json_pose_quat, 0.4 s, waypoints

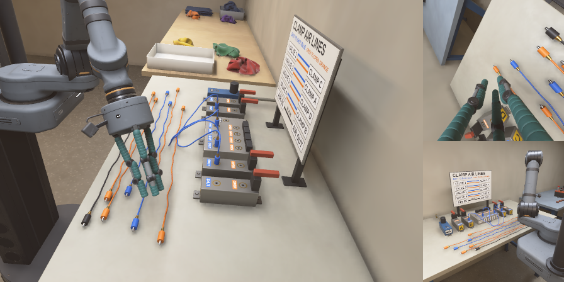R 503 -332 923, 39 -45 -80, -91 -7 -40, 28. Base. Camera 602 -795 1362, 3 84 -54, 100 2 10
{"arm": {"position": [0.503, -0.332, 0.923], "rotation": [0.019, 0.660, -0.683, 0.314], "gripper": 0.028}, "base": [0.000, 0.000, 0.000]}

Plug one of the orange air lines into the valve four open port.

{"arm": {"position": [0.499, -0.338, 0.906], "rotation": [0.037, 0.681, -0.649, 0.338]}}
